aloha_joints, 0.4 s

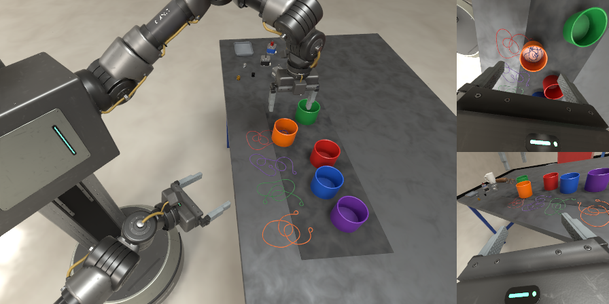R joints 72 2 -92 104 -10 -23 -104, 419 264 88, 13 96 -25, 99 -13 0, 110. L joints -23 127 6 87 -70 34 58, 426 623 155, 0 0 -100, 70 71 0, 110. Torso joints 644. Camera 685 32 679, -42 48 -77, 76 65 -1
[-0.402, 2.212, 0.107, 1.523, -1.221, 0.601, 1.020, 1.00, 1.248, 0.039, -1.611, 1.810, -0.174, -0.403, -1.822, 1.00, 0.644]

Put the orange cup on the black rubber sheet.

done
